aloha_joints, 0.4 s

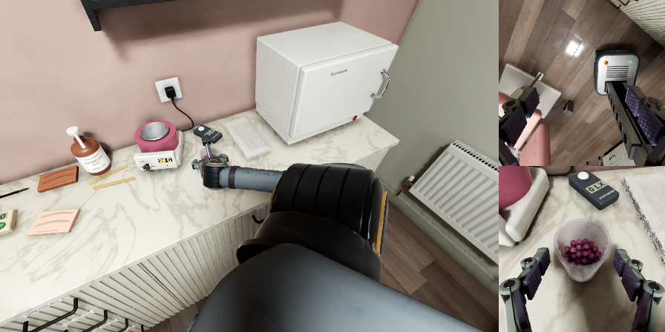R joints -20 47 111 -10 -63 77, 474 -502 896, 57 -58 -57, -71 -70 0, 82. L joints -1 136 118 132 -70 20, 402 337 1171, 0 0 -100, 0 -100 0, 106. Torso joints 757. Camera 89 -70 1490, 31 -59 -75, -89 -46 0
[-0.011, 2.372, 2.057, 2.306, -1.217, 0.354, 1.00, -0.350, 0.816, 1.942, -0.170, -1.108, 1.340, 0.78, 0.757]

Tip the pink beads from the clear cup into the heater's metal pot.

[-0.011, 2.372, 2.057, 2.306, -1.218, 0.354, 1.00, -0.314, 0.788, 1.888, -0.172, -1.074, 1.307, 0.75, 0.757]
